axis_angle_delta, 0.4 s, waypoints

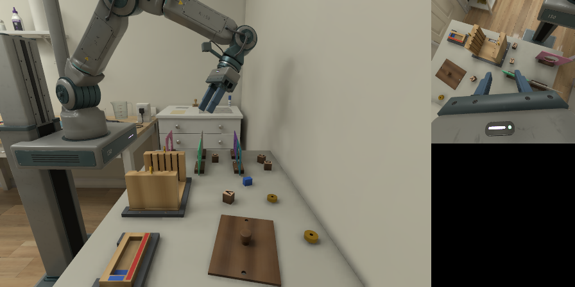R 533 -156 214, -47 -29 -83, -44 90 -6, 50. Base. Camera 564 -781 316, -1 95 -32, 100 1 1

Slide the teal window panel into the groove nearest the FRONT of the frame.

position: 4.1 -0.3 -1.4; rotation: -0.19 0.13 0.97 30.8
base: 0.0 0.0 0.0
